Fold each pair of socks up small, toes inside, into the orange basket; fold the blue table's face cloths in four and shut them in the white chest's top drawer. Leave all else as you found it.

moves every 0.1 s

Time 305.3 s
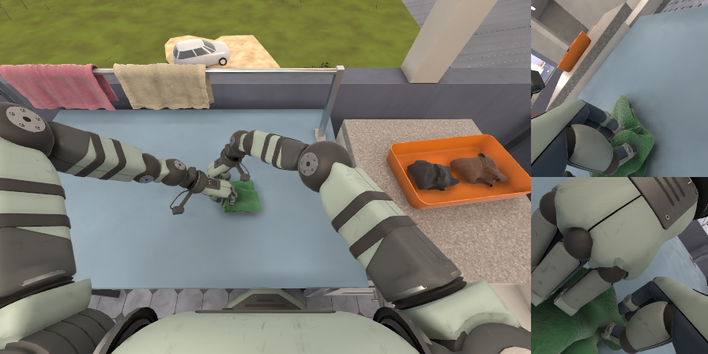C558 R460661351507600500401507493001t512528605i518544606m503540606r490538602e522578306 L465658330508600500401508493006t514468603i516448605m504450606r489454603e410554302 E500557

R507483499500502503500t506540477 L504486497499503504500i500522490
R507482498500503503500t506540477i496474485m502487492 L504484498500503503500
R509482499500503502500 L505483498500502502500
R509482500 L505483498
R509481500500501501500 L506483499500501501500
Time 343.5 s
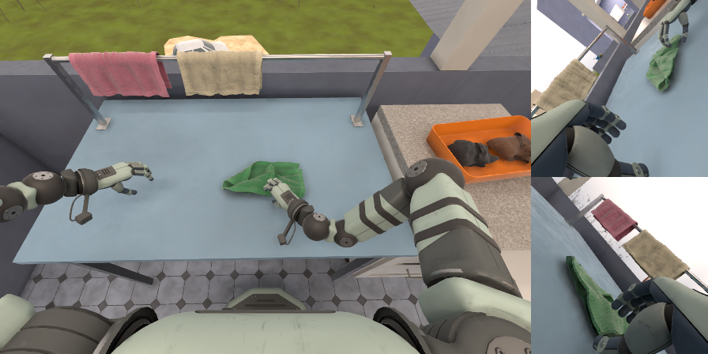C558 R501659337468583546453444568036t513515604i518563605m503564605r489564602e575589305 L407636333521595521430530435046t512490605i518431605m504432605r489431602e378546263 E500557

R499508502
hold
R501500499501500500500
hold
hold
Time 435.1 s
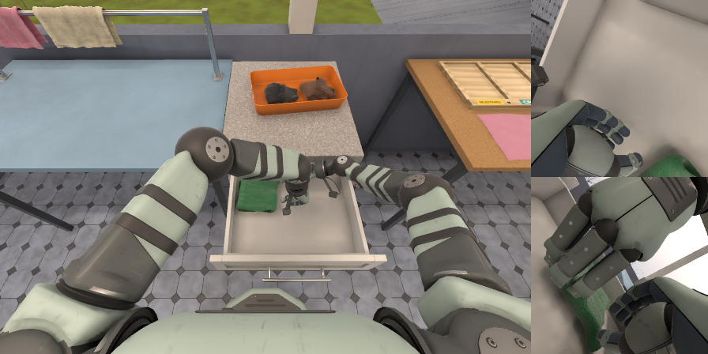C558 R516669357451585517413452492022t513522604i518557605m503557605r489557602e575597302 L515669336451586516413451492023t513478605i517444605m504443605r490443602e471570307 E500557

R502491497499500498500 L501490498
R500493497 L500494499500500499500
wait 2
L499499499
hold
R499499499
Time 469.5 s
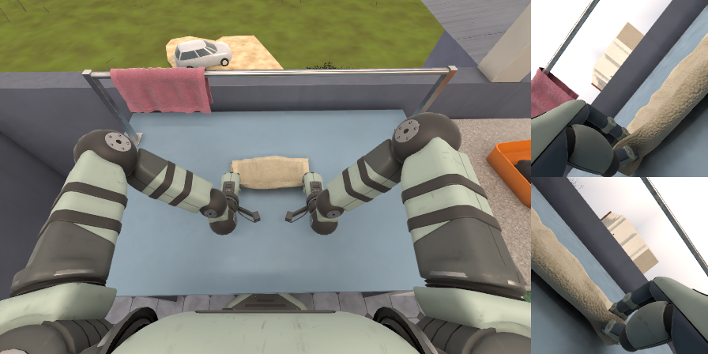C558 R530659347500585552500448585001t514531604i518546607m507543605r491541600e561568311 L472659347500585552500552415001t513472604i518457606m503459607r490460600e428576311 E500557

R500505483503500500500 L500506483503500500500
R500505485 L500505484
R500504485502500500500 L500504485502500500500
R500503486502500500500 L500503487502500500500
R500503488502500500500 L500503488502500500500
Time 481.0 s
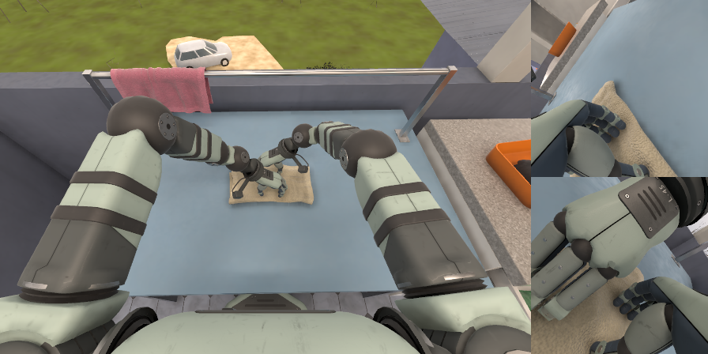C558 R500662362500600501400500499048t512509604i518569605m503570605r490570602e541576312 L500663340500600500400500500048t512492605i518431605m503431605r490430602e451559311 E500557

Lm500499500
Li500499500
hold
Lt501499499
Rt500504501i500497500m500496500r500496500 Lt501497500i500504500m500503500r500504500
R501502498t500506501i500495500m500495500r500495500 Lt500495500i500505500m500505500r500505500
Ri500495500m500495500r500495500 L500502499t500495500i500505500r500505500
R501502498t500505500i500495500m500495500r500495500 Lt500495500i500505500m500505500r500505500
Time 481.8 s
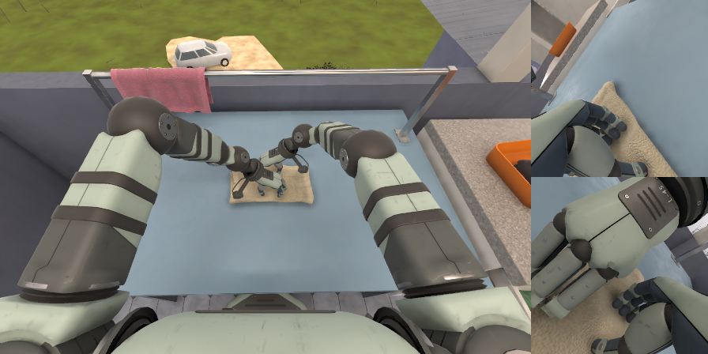C558 R500662362500600501400500499041t512512605i518565605m503565605r490565603e541576312 L500663340500600500400500500041t512489604i518435605m503435605r490435602e451559312 E500557

Ri500495500m500495500r500495500 L499502499t500495500i500505500m500505500r500505500
Rt500505500i500495500m500495500r500494500 Li500505500r500505500
Ri500495500m500495500r500494500 Lt500495500i500505500m500504500r500505500
R501503498t500505500i500495500m500495500r500494500 L499503499t500495500i500505500m500504500r500505500
Rt500506500i500495500m500495500r500494500 Lt500495500i500505500m500504500r500505500
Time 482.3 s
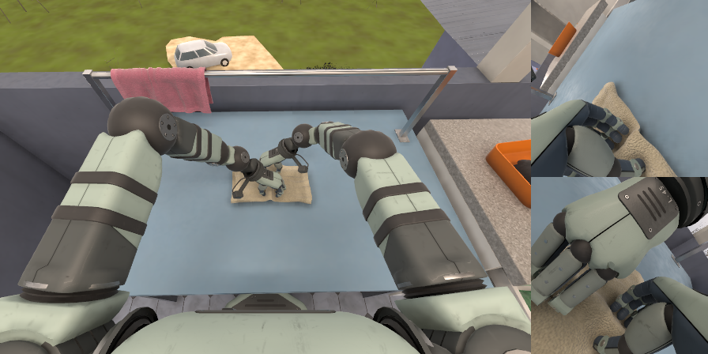C558 R500663362500600501400500499030t512516605i518559605m503559605r490556603e541577312 L500663341500600500400500500031t512484605i518441605m503441605r490442602e451559312 E500557

Rt500506500i500495500m500495500r500494500 Lt500495500i500505500m500504501r500505500
Rt501507500i500495500m500495500r500494500 L499502499t500494500i500506500m500504501r500505500
R501502498t501507499i500495500m500495500r500494500 Lt500494500i500506500m500505500r500505500
Rt500507499i500495500m500495500r500494499 Lt500494500i500506500m500506500r500505500
R501503498t500507500i500494500m500495500r500494499 Lt500493500i500507500m500505500r500505500
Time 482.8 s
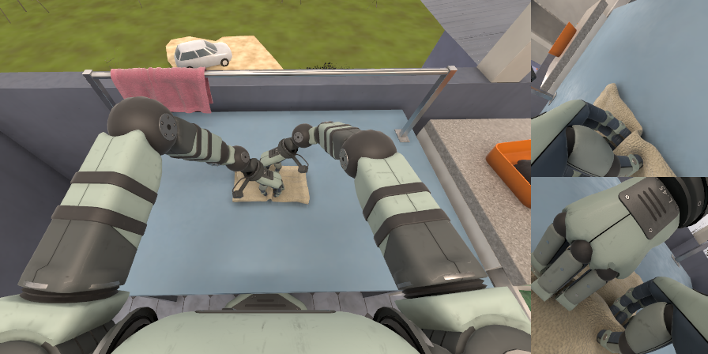C558 R500662362500600501400500499017t512522605i518553606m503552605r490546602e541576312 L500663341500600500400500500019t512479605i518448606m503448605r490450602e451559312 E500557

Ri500494500m500495500r500494500 Lt500493500i500507500m500505500r500505500
Rt500507500i500493500m500495500 Lt500492499i500508499m500506499r500505500
R501503498t500503499i500492499m500494500r500495500 Lt501491499i500509499m500506500r500506500
Ri500491499m500494500r500496500 Lt501495499m500506500r500506500
R501503498i500496499m500493499 Li499504498m500506499r500506499
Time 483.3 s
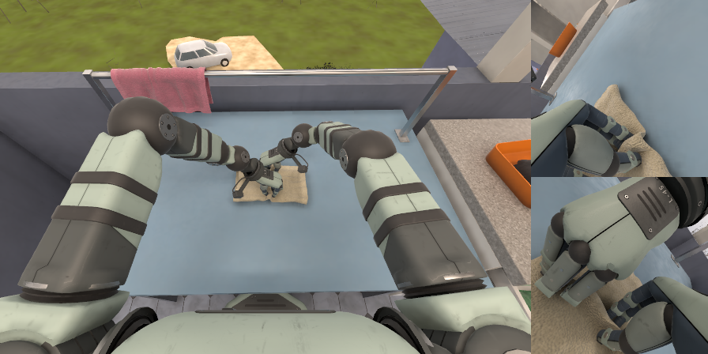C558 R500662362500600501400500499011t512522605i518546606m503546606r490539603e541577312 L501663341500600500400500500011t512477606i518454607m503453606r489457603e451559312 E500557

Rt500504499m500493499 Lt501494499i499504499m500502499r500506499
R502502498t500505499i499498499m500496499 Lt502478494i499512496m500506497
Rt502519495i499488496m501495497 Lt504465485i498520491m501509495
R502503498t503533486i498480491m501491494 Lt506457476i497525486m501513493
Rt505541478i497475487m501488492
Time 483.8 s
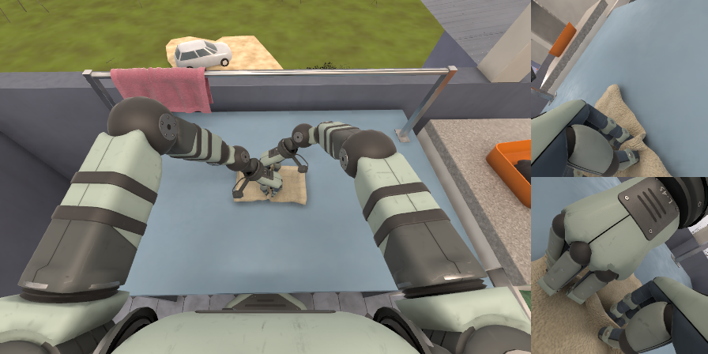C558 R500662362500600501400500499005t513526604i518544606m503544605r490539603e541576312 L500663341500600500400500500004t511473605i518458606m504456605r489460603e451559312 E500557

Lt507459477r502507497
Rt505538479i497476487
Rm499487493
Ri496475487
Rt505538479m499486493
hold
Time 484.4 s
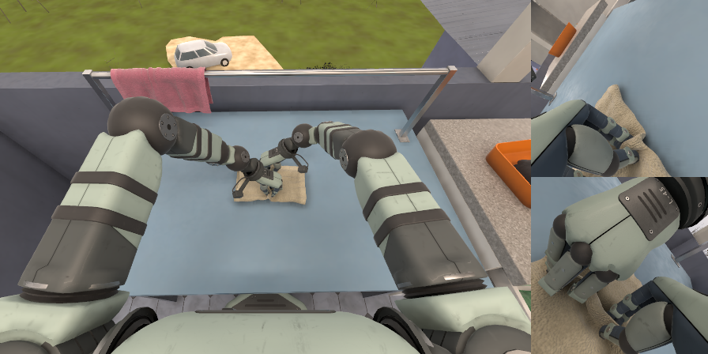C558 R500662362500600500400500499004t513527604i518544606m504544606r490539603e541576312 L500663341500600500400500500004t511473605i518457606m504456605r489461603e451559312 E500557

Ri496475486m500486493
Rt505539478m501486492 L499503498
Ri496475486
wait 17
R502498499 L498498498
R502492499 L498493497
R501487498500501500500 L498488497
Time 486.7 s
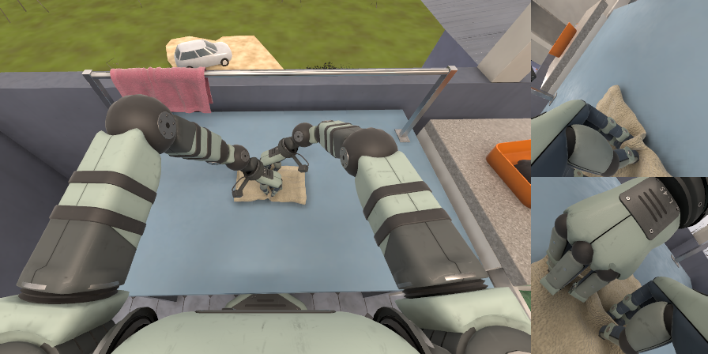C558 R500661361500600500400500499004t513527604i518544606m503543606r490539603e541575312 L500662340500600500400500500003t511473605i518457606m504456605r489461603e451558311 E500557

R501484498i496474486 L499484498
R501481498 L499482497
R502480499500500499500 L500481497
R503479499t505540478m502486493 L501480498500499499500
R504477498500500498500 L502479498500499498500
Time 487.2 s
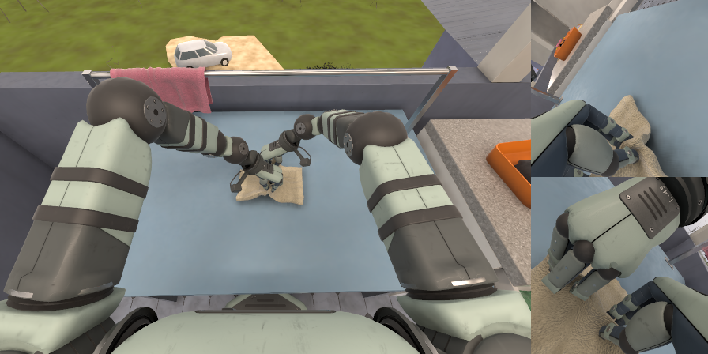C558 R501652361500600500400500500004t513527604i518544606m503543606r490539603e540565311 L500653340500600500400500500003t511473605i518457606m504456605r489461603e450550309 E500557

R505476498500500498500 L503478497
R506476497500500498500i496474485m502486492 L505476496500500498500
R507476497500500498500 L507477495
R508476497500500498500 L508478495499500498500
R509478496501500498500t505540477i496473485m501485492 L508479495
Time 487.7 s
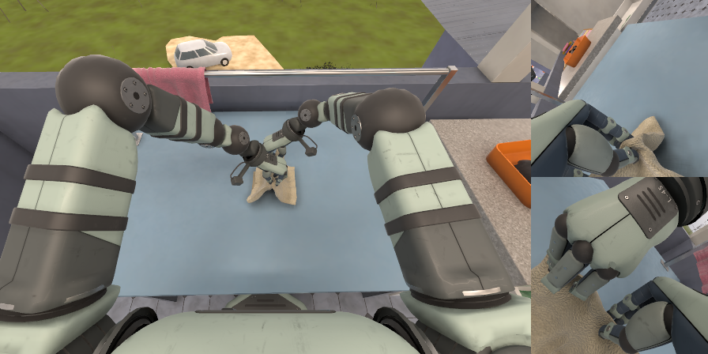C558 R504640360504600500400504500003t514527605i519544606m504543606r490539603e539554309 L503641339504600500400504500003t511473605i518457606m504456605r489461603e449541306 E500557

R510479496501500497500 L508479495500500498500
R511480496501500496500 L509481494501500497500
R512481496501500496500 L511482494501500496500
R513482495501500496500 L512483494501499496500
R515483495501500496500 L513484494501499496500
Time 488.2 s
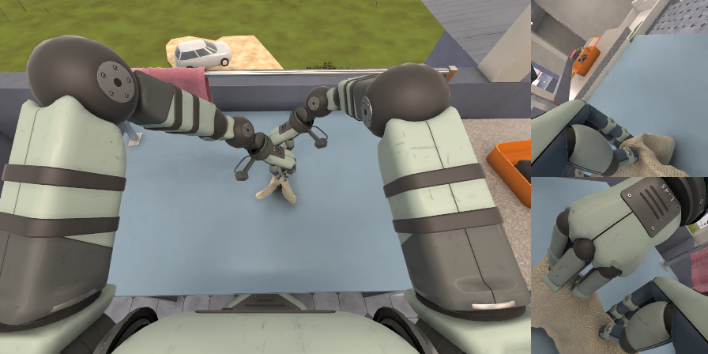C558 R509631358509600501400509500003t514527605i518544606m503542606r490539603e538543306 L509631337509600501400509500003t511473605i518457606m504456605r489461603e449535303 E500557

R516484495501500496500 L515485494501500496500
R517484495501500496500 L516486493501500496500
R517486495501501496500 L516487493501500496500
R516488494501501496500 L515488493500500496500
R516489494501500496500 L515490493500500497500
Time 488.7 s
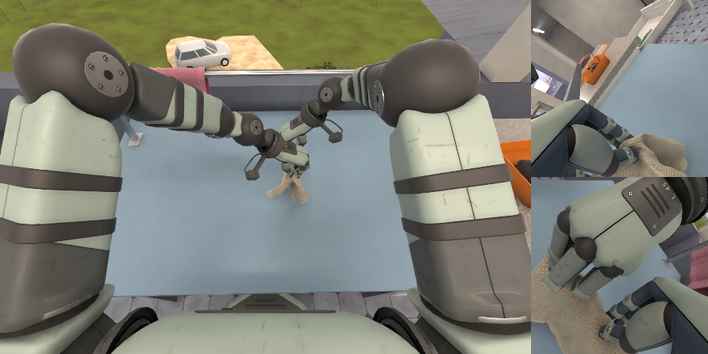C558 R518624355516599502401516501003t513527605i518544606m503542606r490539603e537535302 L517624334516599502401516500003t511472605i518457606m504456605r489461603e450532301 E500557

R516490495501500497500 L515491493501500497500
R515491496501500497500 L514492493501500497500
R513492496501500497500 L512493494
R508495498 L507496496
R503497499 L502498497500499499500m500512494
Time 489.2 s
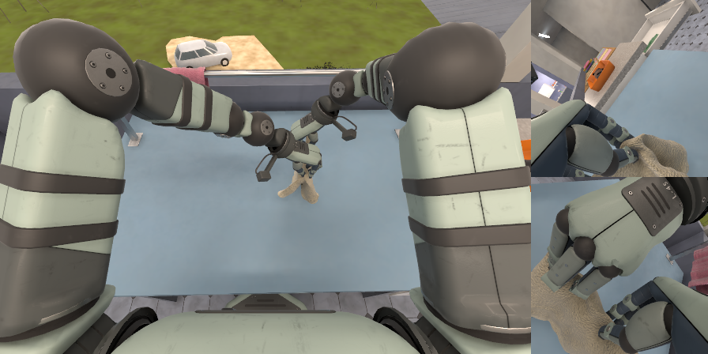C558 R524620353520598504402520501003t514527605i518543606m503542606r490539603e537531300 L524620332519598503402519501003t511472605i518457606m504456605r489460603e452531300 E500557

hold
hold
hold
hold
hold
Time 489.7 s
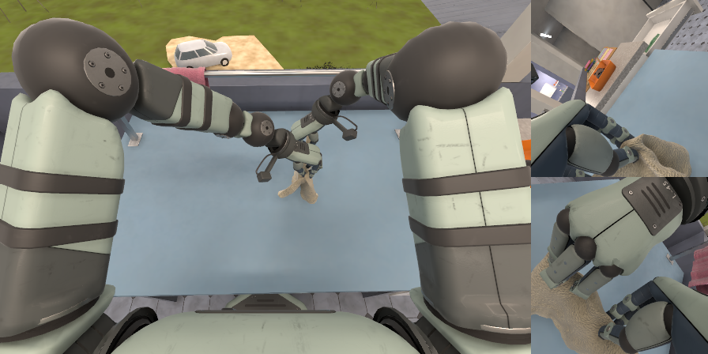C558 R524620353520598503402520501003t514527605i518543606m503542606r490539603e538531300 L524620332519598503402520500003t512472605i518457606m506456605r489460603e452531300 E500557

hold
hold
B498499500
B494495500
B488490500
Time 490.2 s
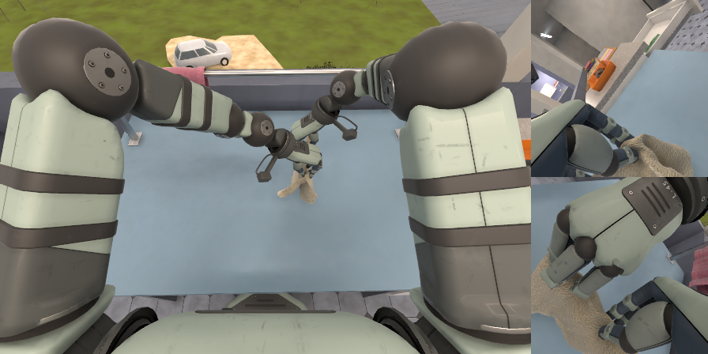C558 R524620353520598503402520501003t514527605i518543606m503542606r490539603e538531299 L524620332520598503402520500003t512472605i518457606m506456605r489460603e453530299 E500557

B481485500
B474480500
B468476500
B463472500
B458468500
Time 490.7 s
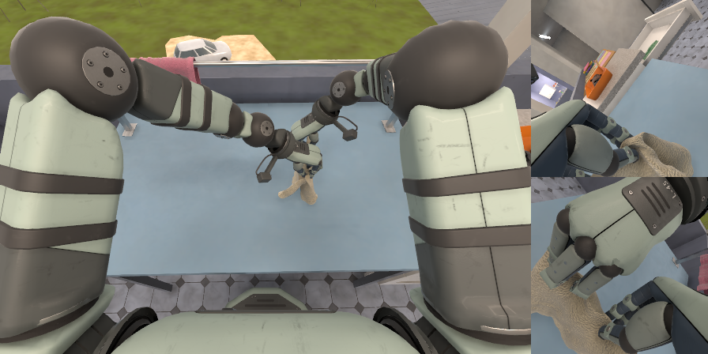C558 R524620352520598504402520501003t514527605i518543606m503542606r490539603e538531299 L524620332520598503402520500003t512472605i518457606m506456605r489460603e453530299 E500557

B454464501
L501501498500500500500 B450461501
L501500497 B448460500
B445458500
B443457500
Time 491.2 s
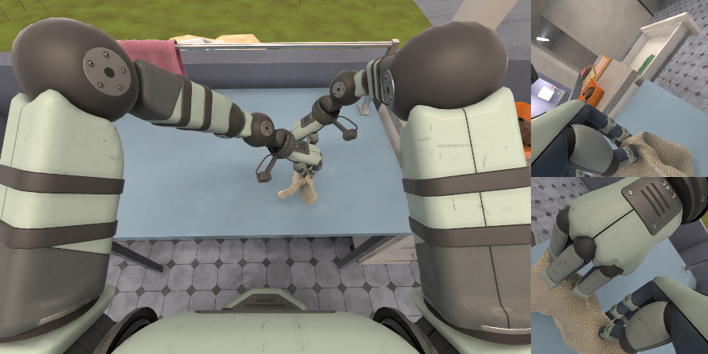C558 R524620353520598503402520501003t514527605i518543606m503542606r490539603e537531299 L524620332520598504402520500003t512472605i518457606m506456605r489460603e452530300 E500557

B443456500
B444456500
B445457500
B447459500
B448461500
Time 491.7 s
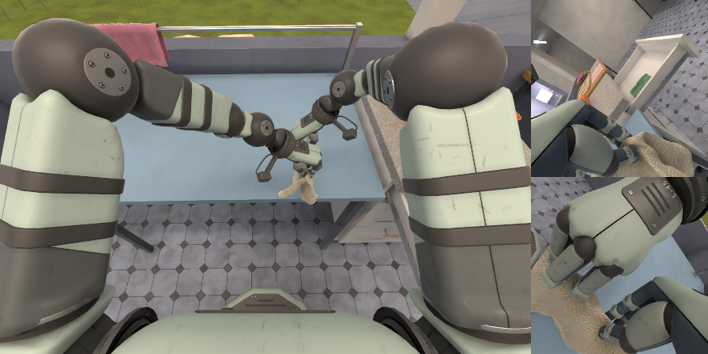C558 R524620353520598504402520501003t514527605i518543606m503542606r490539603e537531300 L524620332519598504402519500003t512472605i518457606m506456605r489460603e452531300 E500557

B452463501
B457467501
B462471500
B467475500
B473479500
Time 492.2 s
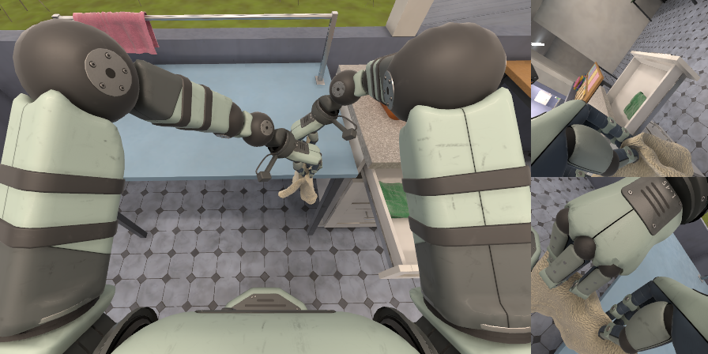C558 R524620354520598504402520501003t514527605i518544606m503542606r490539603e537531301 L524620333519598504402519500003t511472605i518457606m506456605r489460603e452531301 E500557

B479483500
B485488500
B491493500
hold
B500496500
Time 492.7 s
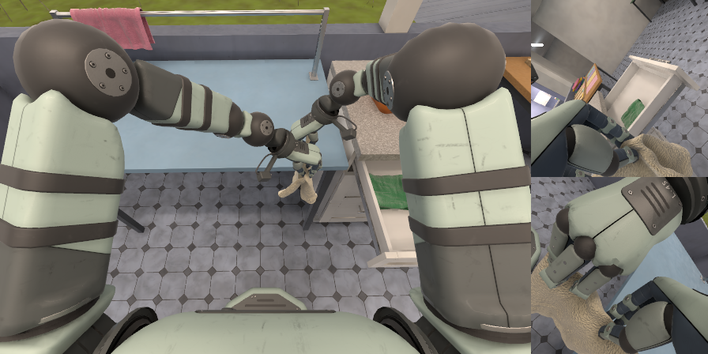C558 R524620354520598504402520501003t514527605i518544606m503542606r490539603e537531301 L524620333519598504402519500003t511472605i518457606m506456605r489460603e451531301 E500557

B501489500
B500482500
B500475500
B500469500
L502500497 B500464500
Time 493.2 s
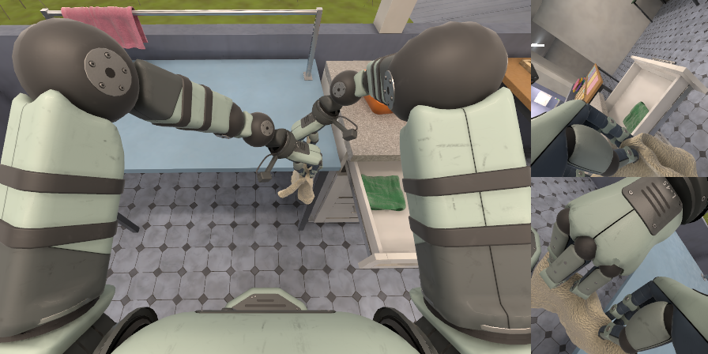C558 R525620353520598504402520501003t514527605i518543606m503542606r490539603e538531300 L524620332520598504402520500003t511472605i518457606m506456605r489460603e453531300 E500557

B500459501
B500454501
B500449500
B500446500
R503499499 B500442500
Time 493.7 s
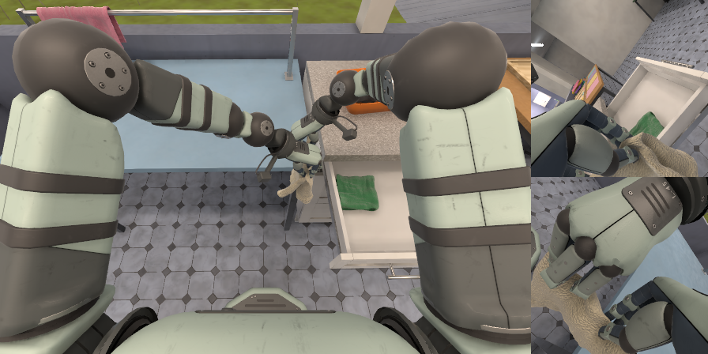C558 R524620353520598503402520501003t514527605i518543606m503542606r490539603e538531300 L524620332520598503402520500003t511472605i518457606m506456605r489460603e453531300 E500557

B500438500
B500436500
B500434500
B500432500
B500431501
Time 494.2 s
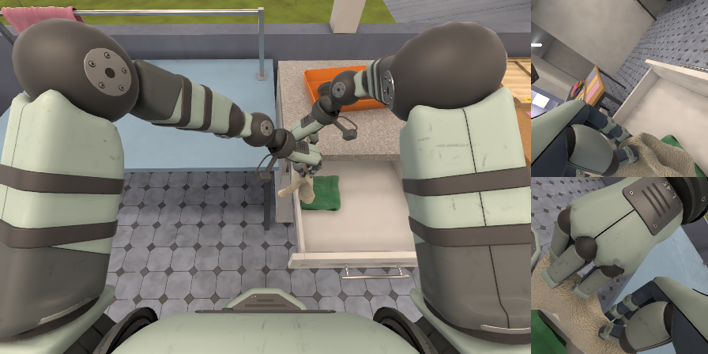C558 R524620353520598504402520501003t514527605i518543606m503542606r490539603e538531300 L524620332520598504402520500003t511472605i518457606m506456605r489460603e453531300 E500557

B500432501
B500431500
B500433500
B500434500
B500436500
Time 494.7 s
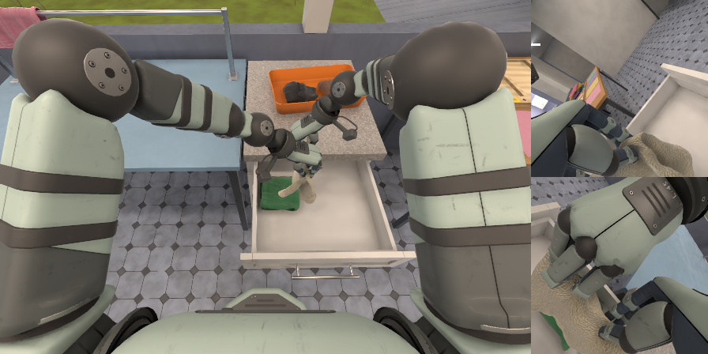C558 R524620353520598504402520501003t514527605i518543606m503542606r490539603e537531300 L524620332520598504402520500003t511472605i518457606m506456605r489460603e452531300 E500557

B500439500
B500443501
B500446501
B500450500
B500455500
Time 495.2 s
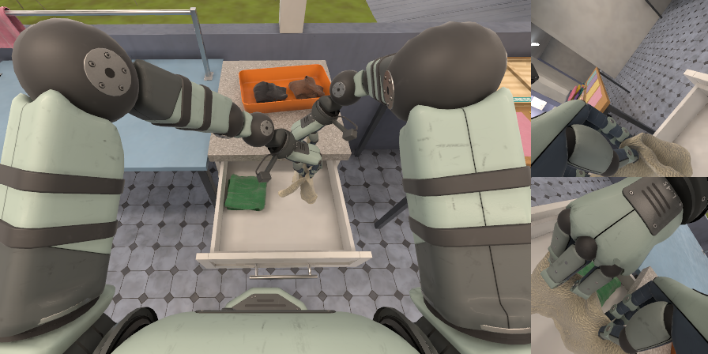C558 R524620353520598504402520501003t514527605i518543606m503542606r490539603e537531300 L524620332519598504402519500003t511472605i518457606m506456605r489460603e452531300 E500557

B500460500
B500466500
B500472500
B500477500
B500483500
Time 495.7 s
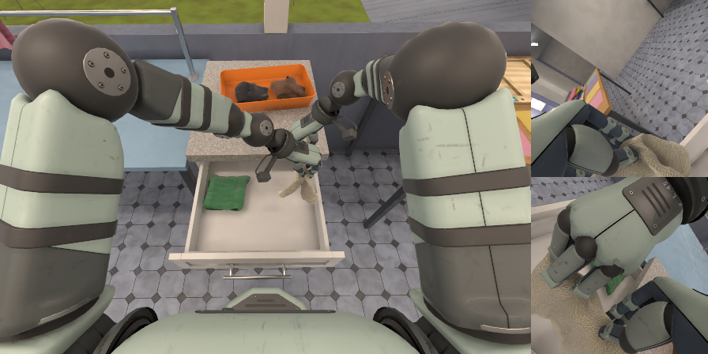C558 R524620353520598504402520501003t514527605i518543606m503542606r490539603e537531300 L523620332519598504402519500003t511472605i518457606m506456605r489460603e451531300 E500557

B500489500
hold
hold
hold
hold
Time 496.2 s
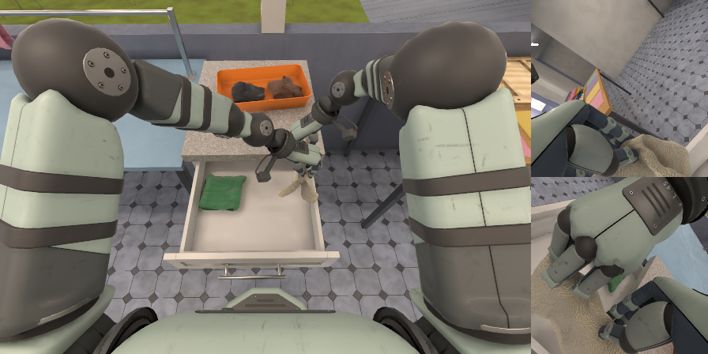C558 R524620353520598504402520501003t514527605i518543606m503542606r490539603e537531300 L524620332520598504402520500003t511472605i518457606m506456605r489460603e452531300 E500557

hold
hold
R501499499500500500500 L500499499
hold
R499499499
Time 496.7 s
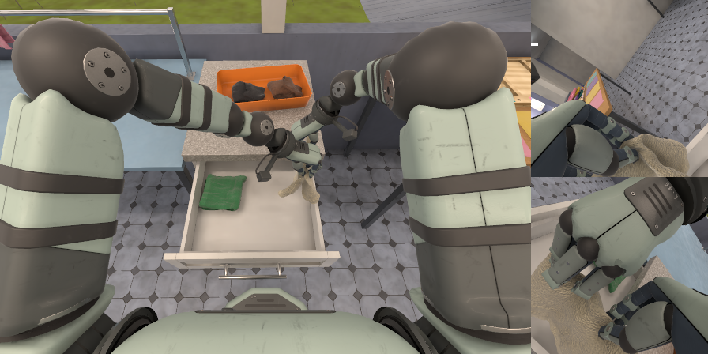C558 R524620353520598503402520501003t514527605i518543606m503542606r490539603e537531300 L524620332519598503402519500003t512472605i518457606m506456605r489460603e452531300 E500557

L499500498
hold
hold
hold
hold
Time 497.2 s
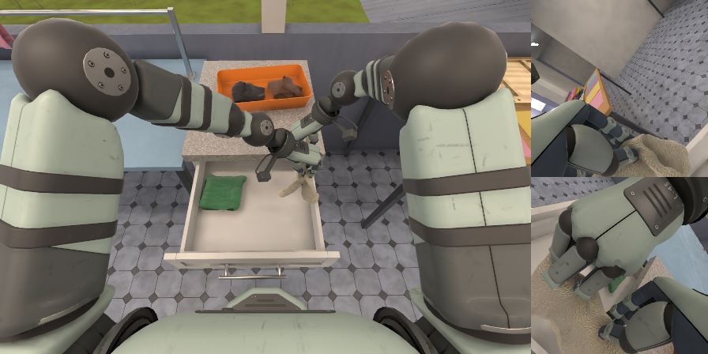C558 R524620353520598503402520501003t514527605i518543606m503542606r490539603e537531300 L524620332520598503402520500003t512472605i518457606m506456605r489461603e452531300 E500557

hold
hold
hold
hold
hold
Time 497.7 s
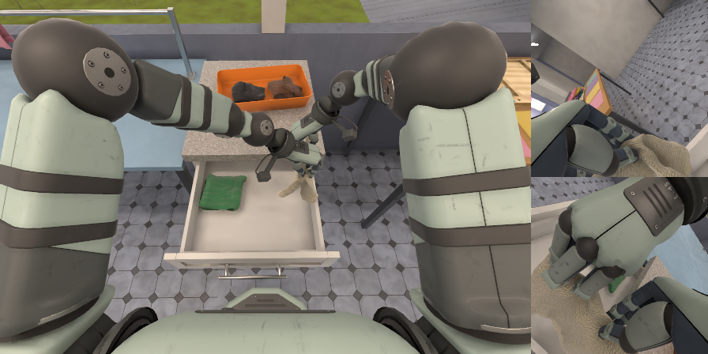C558 R524620353520598503402520501003t514527605i518543606m503542606r490539603e537531300 L524620332520598503402520500003t512472605i518457606m506456605r489461603e452531300 E500557

hold
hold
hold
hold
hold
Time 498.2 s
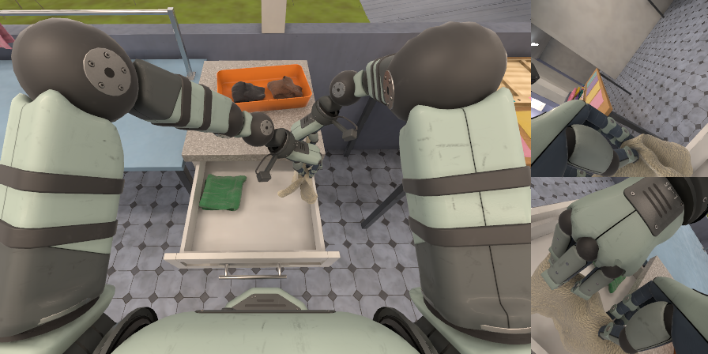C558 R524620353520598503402520501003t514527605i518543606m503542606r490539603e537531300 L524620332520598503402520500003t512472605i518457606m506456605r489461603e452531300 E500557

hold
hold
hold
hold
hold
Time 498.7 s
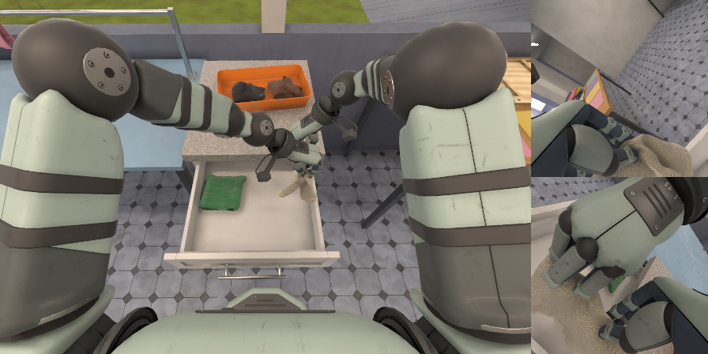C558 R524620353520598503402520501003t514527605i518543606m503542606r490539603e537531300 L524620332520598503402520500003t512472605i518457606m506456605r489461603e452531300 E500557

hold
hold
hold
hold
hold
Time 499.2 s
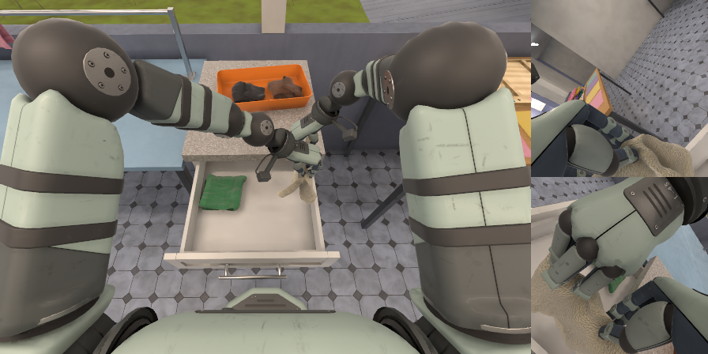C558 R524620353520598503402520501003t514527605i518543606m503542606r490539603e538531300 L524620332520598503402520500003t512472605i518457606m506456605r489461603e452531300 E500557

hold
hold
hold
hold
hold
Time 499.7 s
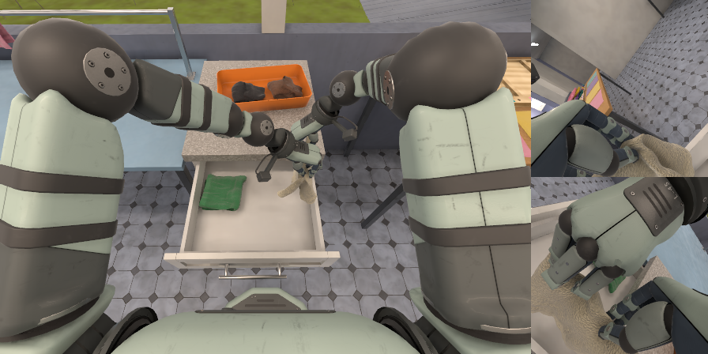C558 R524620353520598503402520501003t514527605i518543606m503542606r490539603e537531300 L524620332520598503402520500003t512472605i518457606m506456605r489461603e452531300 E500557

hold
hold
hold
R506499500501500499500 L505500499500500499500
R512499500501500498500 L512500499501500498500
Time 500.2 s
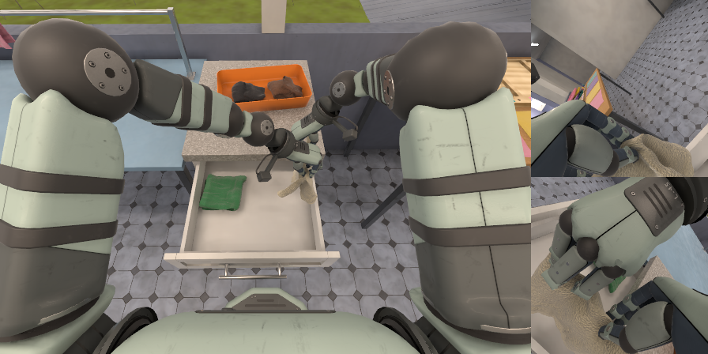C558 R525620353520598504402520501003t514527605i518543606m503542606r490539603e538531300 L525620332520598503402520500003t512472605i518457606m506456605r489461603e453531300 E500557

R516499500501501498500 L516500499501500498500
R518500500501501497500 L517500499501500498500
R519500500501500497500 L519500499501500497500
R520500500501500497500 L519501500501500497500
R521501501501500497500 L520502500501501497500
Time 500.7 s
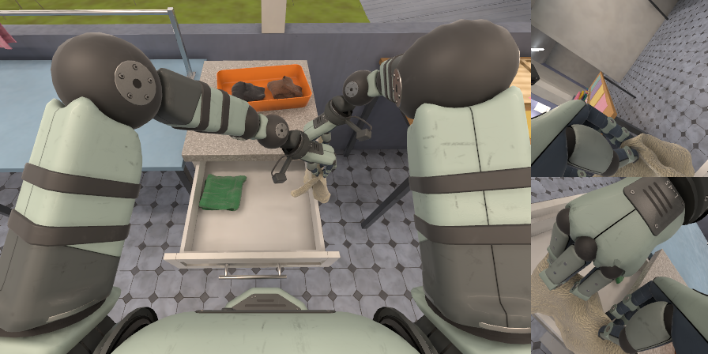C558 R534620353524597505403524501003t514527605i518543606m503542606r490539603e540531300 L534621333524597505403524501003t512472605i518457606m506456605r489461603e457534301 E500557

R521502501501501496500 L521502500501501496500
R522502501501501496500t505541477 L521502500501500496500
R521502501501500496500 L520502500501500496500
R521503501501500496500 L521503500501500496500
R521504502502501496500 L521504501501500496500e506520507
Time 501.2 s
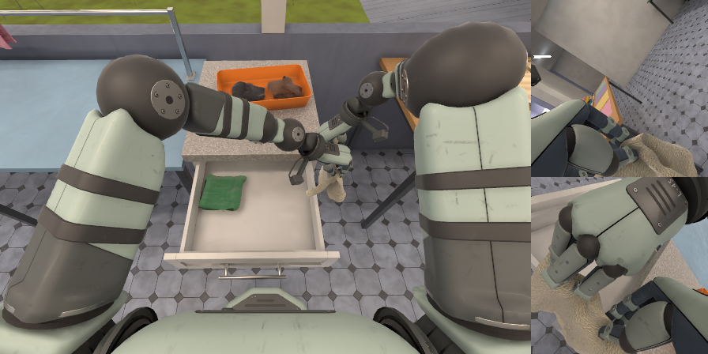C558 R546622354530595506405530502003t513526605i518543606m503542606r490539603e543532301 L545622334530595506405530503003t512472605i518457606m506456605r489461603e463541303 E500557

R522507503502501496500 L522507501501500496500e504525509
R522510503501500496500 L522510502501500495500e504528509
R522513503501500496500 L521513502502500495500e506530508
R519515503502500496500 L518516502502500496500e508530506
R513516501502500496500 L513517500502500496500e507527504
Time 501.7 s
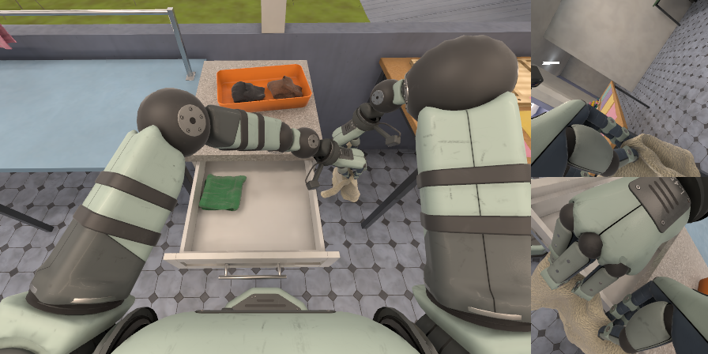C558 R557628356536593508407536504003t513526605i518543606m503541606r490539603e546536303 L557628336536593508407536504003t512472604i518457606m506456605r489460603e466554306 E500557

R506515501502501496500 L507516499502500496500e501524504
R499515500502501496500 L499515499502500496500e494523506
R495515500502500495500 L494515500502500496500e492522506
R492515500502500496500 L491516500502500496500
R490515500502500497500 L490515499502500496500
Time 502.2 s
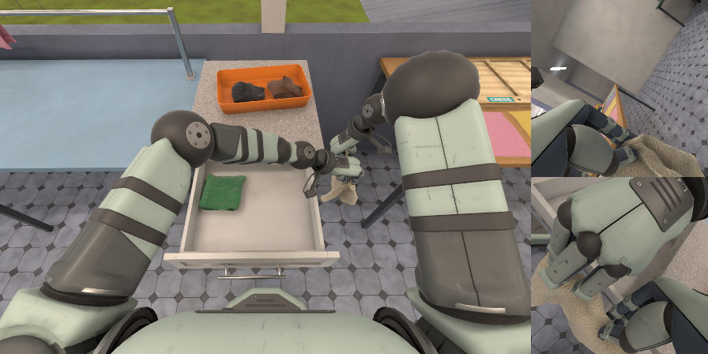C558 R558637357542590510409542506003t513526605i518543606m503541606r490539603e542540305 L557637336542590511409542506003t512472604i518457606m506456605r489460603e464564309 E500557

R489514499502500497500 L489514499501500497500
R489511499502500497500 L489512498501500498500
R492506499 L492506498501500498500
hold
hold
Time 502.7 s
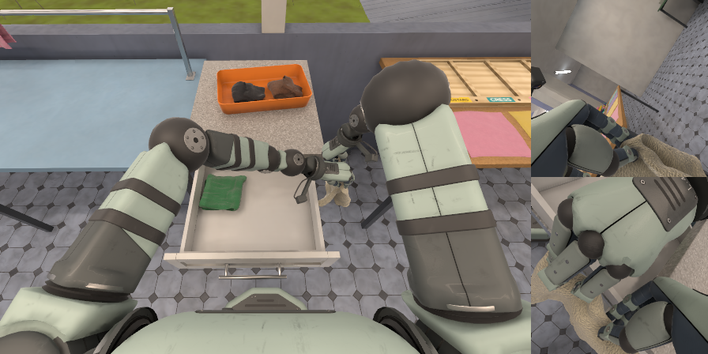C558 R554642357545588512411545507003t513526605i518542606m503541606r490539603e537543306 L554642336545588512411545507003t512472604i518457606m506456605r489460603e461568310 E500557

L499500499
L499500499
hold
hold
hold
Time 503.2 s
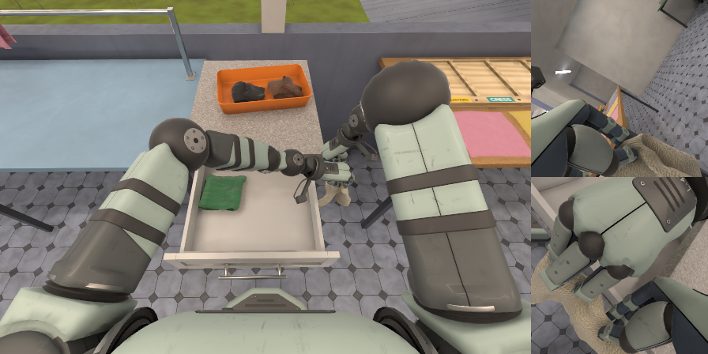C558 R554642357545588512411545507003t513526605i518542606m503541606r490539603e537543306 L553642336545588512411545507003t512472604i518457606m506456605r489460603e461568310 E500557

hold
hold
hold
hold
R494500500 L494500499
